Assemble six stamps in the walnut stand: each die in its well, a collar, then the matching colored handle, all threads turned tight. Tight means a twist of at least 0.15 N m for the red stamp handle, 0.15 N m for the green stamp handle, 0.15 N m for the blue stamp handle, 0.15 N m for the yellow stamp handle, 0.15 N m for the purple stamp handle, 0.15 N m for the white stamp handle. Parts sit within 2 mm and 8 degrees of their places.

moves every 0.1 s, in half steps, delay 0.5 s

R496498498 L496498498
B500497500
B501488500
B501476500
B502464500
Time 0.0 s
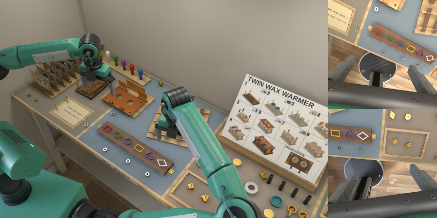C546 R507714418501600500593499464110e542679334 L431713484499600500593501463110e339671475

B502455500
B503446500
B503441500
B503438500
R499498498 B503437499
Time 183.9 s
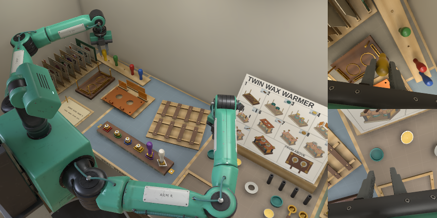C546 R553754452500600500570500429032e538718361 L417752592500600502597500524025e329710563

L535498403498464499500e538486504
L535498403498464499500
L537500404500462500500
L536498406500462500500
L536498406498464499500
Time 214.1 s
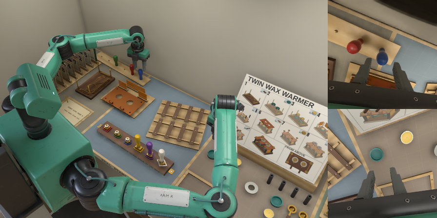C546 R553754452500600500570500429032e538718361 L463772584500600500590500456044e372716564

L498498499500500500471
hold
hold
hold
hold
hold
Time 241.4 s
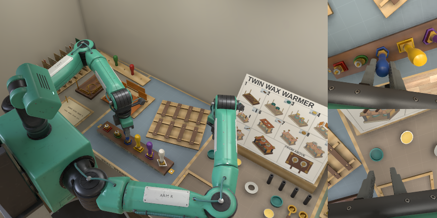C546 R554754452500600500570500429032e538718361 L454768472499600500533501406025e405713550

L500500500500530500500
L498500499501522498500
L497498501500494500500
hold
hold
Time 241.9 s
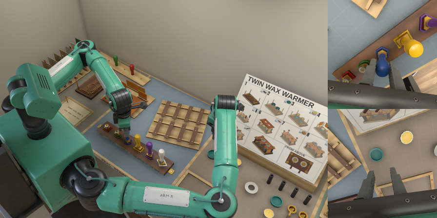C546 R554754452500600500570500429032e538717361 L454768472500600500506500400025e405714551

hold
hold
L498498499500500500513
hold
hold
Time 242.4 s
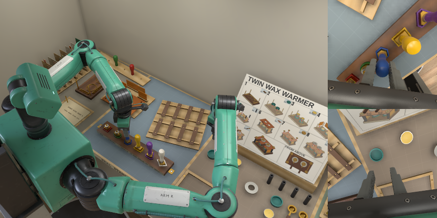C546 R554754452500600500570500429032e538717361 L454768472500600500500500400025e405713551

hold
L496494500
L496470500
L495448509
L489448539500494500500
L481460571500488500506
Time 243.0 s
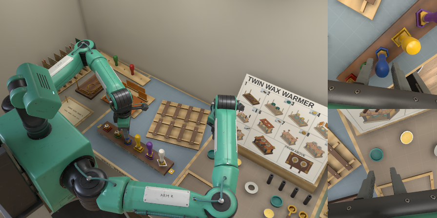C546 R554754452500600500570500429032e538717361 L454768472499600500500500400038e405713550

L476478593500484500500
L477490601500480500500
L478496603500478500500
L478498603500478500500e411504528
L476498602500478500500
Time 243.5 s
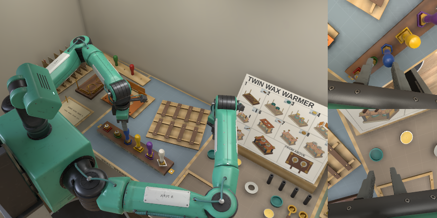C546 R554754451500600500570500429032e538717361 L452757480499600500504500400044e397708555

L476498602501478498500
L476498602503476499500
L476498602502476501500
L478500603500476500500
L477500601500474500500e444502503
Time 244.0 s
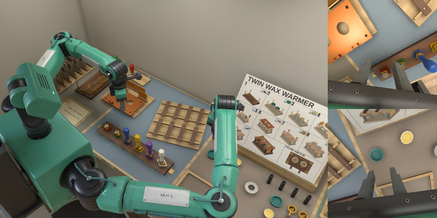C546 R554754452500600500570500429032e538718361 L447756509499600499524499403044e372710564

L477498601502474501500
L476496602503476499500
L476498602501474498500
L476498602500474500500
L477500601502476501500
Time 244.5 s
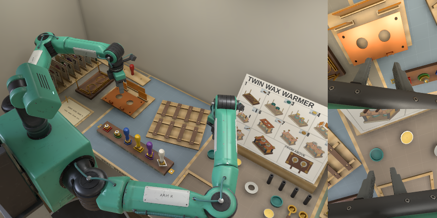C546 R554754452500600500570500429032e538717361 L441756537500600499546499411044e353712566

L479498600503476499500
L478498602501476498500
L477498601500476500500e500498500
L477498601502476501500e504496500
L479498595503478499500e511496501
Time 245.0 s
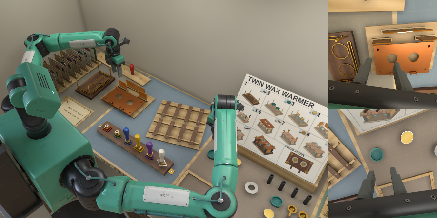C546 R553754452500600500570500429032e538717361 L435756566500600499566500425044e343714566

L481502587503482499500
L483506579503484499500
L486512570500486500500
L486516561500488500500
L488522548503490499500
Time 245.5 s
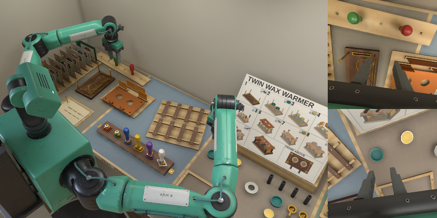C546 R553754452500600500570500429032e538717361 L429757594500600499581500442044e341713566

L491524534503492499500
L494526520500494500500
L498522508500494500500
L499512502
hold
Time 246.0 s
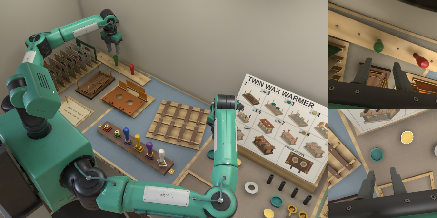C546 R553754452500600500570500429032e538717361 L426761613500600500588500453044e345715566

hold
hold
hold
hold
L500496496
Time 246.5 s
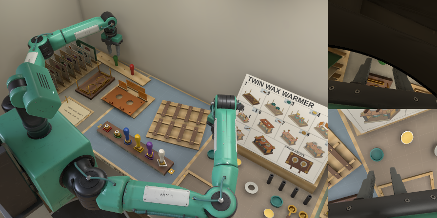C546 R553754452500600500570500429032e538717361 L425766616500600500590500456044e346717566

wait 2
L499502497
L501524498
L501546498
L500546500
L500534500
L499518497
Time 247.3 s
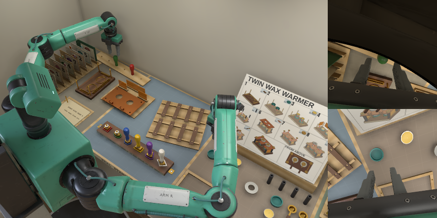C546 R553754452500600500570500429032e538717361 L425766616500600500590500456044e346717566

hold
hold
L498498499502500501471
hold
hold
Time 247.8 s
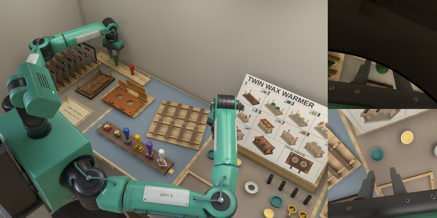C546 R553754452500600500570500429032e538717361 L426776616500600500590500456044e346721566

hold
L499494497
L500472496500498500500
L500444491500494500500
L506426471500486500500
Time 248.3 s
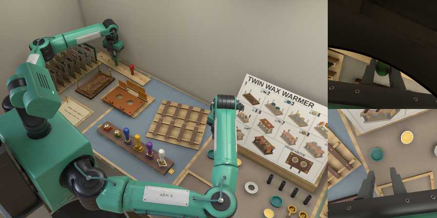C546 R553754452500600500570500429032e538717361 L426776616500600500590501456025e346721566

L513422448498476499500
L520436427498470499500e498472499
L526460412500468500500
L530478403500466500500
L530490400498466499500
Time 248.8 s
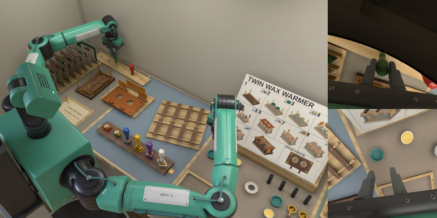C546 R553754452500600500570500429032e538717361 L426766613500600500592500461025e346717566

L529496402498464499500
L528498404497464501500
L527500406497466501500
L524500407498466499500
L519500408498464499500e518492500
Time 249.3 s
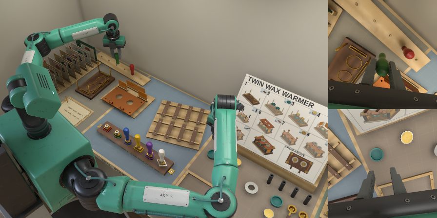C546 R553754452500600500570500429032e538717361 L434756590500600501600500492025e344713566

L516498409498464499500
L514498408500464500500
L512498409498466499500
L510498408498466499500
L505498408498464499500
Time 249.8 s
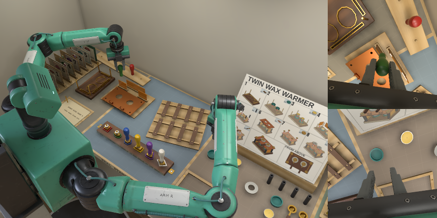C546 R553754452500600500570500429032e538717361 L441756561500600500596500529025e348712566

L504498407500464500500
L500498405500464500500
L498500404497464501500
L496500403497464501500e543488495
L494498400498464499500e547482493
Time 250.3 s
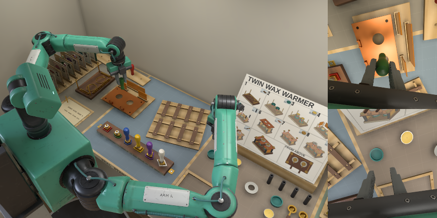C546 R554754452500600500570500429032e538717361 L444756536500600500581500559025e355711566

L491500396500466500500
L491504396500466500500
L492508399498466499500
L493516406497470501500
L493524419497474501500
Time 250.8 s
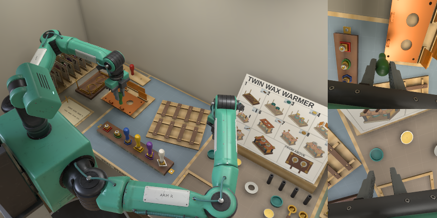C546 R554754452500600500570500429032e538717361 L443756512500600500559500581025e367707564

L494530447498480499500
L494528472500488500500
L497516489500494500500
L498504499
hold
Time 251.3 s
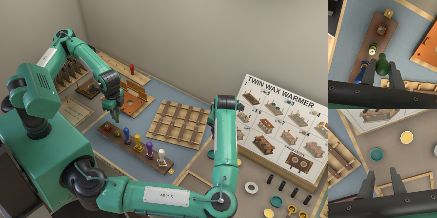C546 R554754452500600500570500429032e538717361 L441760486499600500533500594025e385705559

hold
hold
hold
hold
L496500503
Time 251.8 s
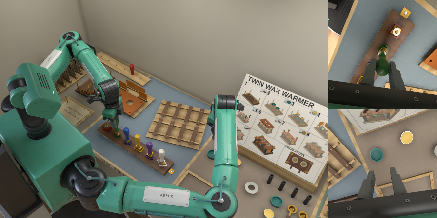C546 R554754452500600500570500429032e538717361 L441764482499600500528500596025e388707558

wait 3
L496500498
L495504497
L495506497
L496506498
L498508499
L497508501e496500503
